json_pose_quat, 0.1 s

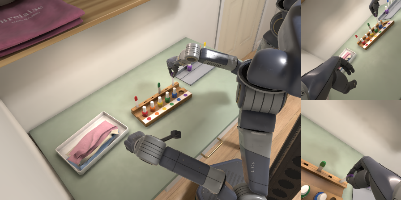R 536 -153 115, 7 -3 -100, 91 -41 8, 0, tips 15 39 124, 17 53 126, 7 45 63, -10 44 56, -22 42 51. L 394 349 158, 8 -4 -100, -86 50 -9, 21, tips 15 -28 124, 23 -65 125, 6 -65 125, -10 -40 66, -21 -39 59. Base. Camera 64 702 895, 43 -57 -70, -84 -53 -8
{"right": {"position": [0.536, -0.153, 0.115], "rotation": [0.033, 0.839, 0.542, 0.023], "gripper": 0.000, "thumb": [0.015, 0.039, 0.124], "index": [0.017, 0.053, 0.126], "middle": [0.007, 0.045, 0.063], "ring": [-0.010, 0.044, 0.056], "little": [-0.022, 0.042, 0.051]}, "left": {"position": [0.394, 0.349, 0.158], "rotation": [0.023, -0.500, 0.865, -0.037], "gripper": 0.021, "thumb": [0.015, -0.028, 0.124], "index": [0.023, -0.065, 0.125], "middle": [0.006, -0.065, 0.125], "ring": [-0.010, -0.040, 0.066], "little": [-0.021, -0.039, 0.059]}, "base": [0.000, 0.000, 0.000]}

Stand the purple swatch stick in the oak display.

{"right": {"position": [0.536, -0.153, 0.109], "thumb": [0.020, 0.060, 0.115], "index": [0.021, 0.031, 0.115], "little": [-0.022, 0.042, 0.050]}, "left": {"gripper": 0.022, "index": [0.024, -0.066, 0.125]}}
